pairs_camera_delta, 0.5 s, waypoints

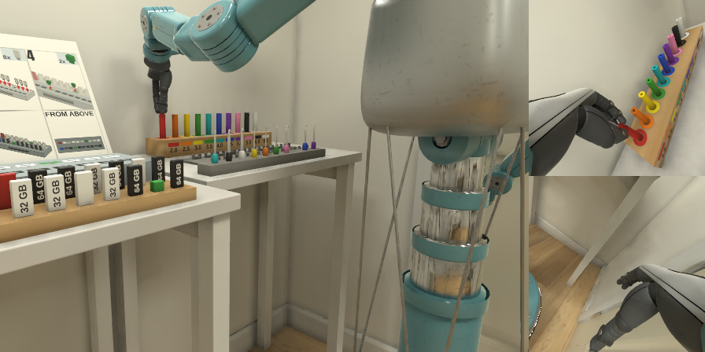R 524 182 1166, -3 98 20, -61 -17 78, 96, tips 15 -12 123, 21 106 124, 4 106 125. L -263 -175 1054, -3 98 22, 36 22 -91, 7, tips 16 -36 124, 24 -58 125, 6 -57 125. Base. Camera 962, 2 -98 -19

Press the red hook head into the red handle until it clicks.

R: position x=+0 y=+0 z=+0 rotation rx=-0.4 ry=+0.5 rz=-0.1 thumb thumb_x=+0 thumb_y=+0 thumb_z=+0 index index_x=+0 index_y=+0 index_z=+0 | L: position x=+16 y=-63 z=-20 rotation rx=+0.0 ry=-0.2 rz=+0.1 grip=+14 thumb thumb_x=+0 thumb_y=+7 thumb_z=+0 index index_x=+0 index_y=-7 index_z=+0 middle middle_x=+0 middle_y=-9 middle_z=+0 | base forward=+0 left=+0 turn_left=+0.0
